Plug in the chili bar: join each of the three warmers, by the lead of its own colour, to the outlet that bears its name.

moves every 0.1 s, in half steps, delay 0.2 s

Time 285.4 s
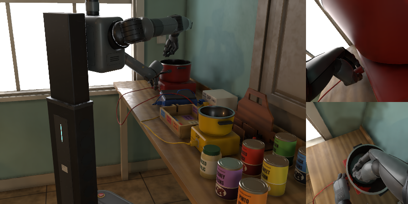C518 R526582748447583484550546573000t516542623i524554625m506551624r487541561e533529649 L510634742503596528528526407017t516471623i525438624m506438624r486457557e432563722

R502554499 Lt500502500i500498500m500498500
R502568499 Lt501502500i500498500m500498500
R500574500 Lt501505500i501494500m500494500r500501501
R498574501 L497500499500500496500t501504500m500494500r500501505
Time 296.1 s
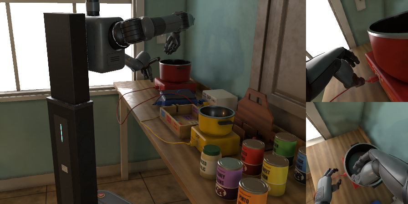C518 R529574737447583484550546573030t517524623i526572626m506570625r487540566e543522637 L499617743528592527528519406050t517486624i527420625m506420625r487460567e410555732

R508492395m500501500 L432448513e431454512
R506494406 L442456511
R506496432 L458468509
R505496459t500501501i500499500 L474480506
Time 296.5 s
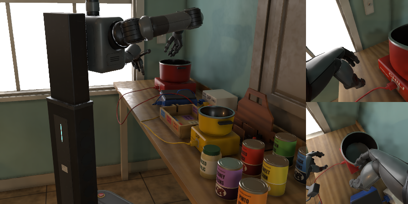C518 R531572713447583484550546573044t517516623i526577625m506576625r487540567e553518615 L484605746528592527528519406052t517487624i527419625m506419625r487460567e395547735

R503498481 L489492505
hold
Rt500501500
R500500500
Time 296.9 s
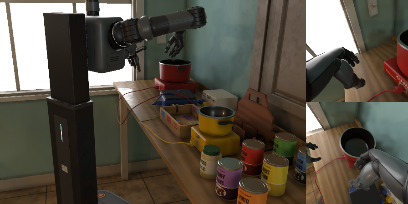C518 R531572709447583484550546573042t517517624i526576625m506576625r487540567e554518610 L482603747528592527528519406052t517487624i527419625m506419625r487460567e391545735

hold
hold
hold
hold
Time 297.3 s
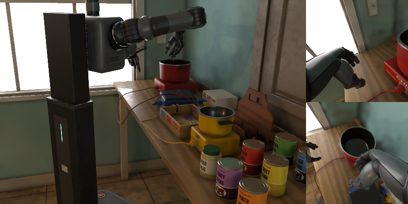C518 R531572709447583484550546573042t517518624i526576625m506576625r487540567e554518610 L482603746528592527528519406052t517487624i527419625m506419625r487460567e391545735

hold
hold
hold
hold
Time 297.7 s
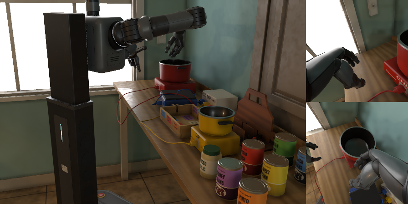C518 R531572709447583484550546573042t517518624i526576625m506576625r487540567e554518610 L482603747528592527528519406052t517487624i527419625m506419625r487460567e391545735

done
